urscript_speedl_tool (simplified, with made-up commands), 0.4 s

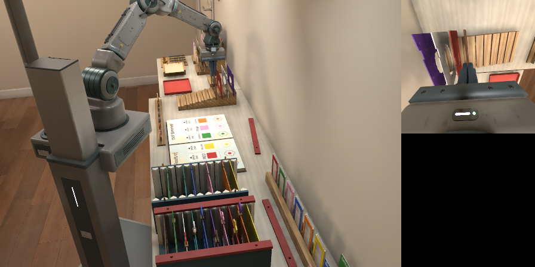R 25 694 1701, 0 100 0, -99 0 -13, 1. Base. Camera 847, -3 52 85, 100 5 0

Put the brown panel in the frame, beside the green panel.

speedl(in_tool([0.091, -0.001, -0.168, 0.00, 0.00, 0.00]), a=5)
rq_move(255)
set_base([0.000, 0.000, 0.000])
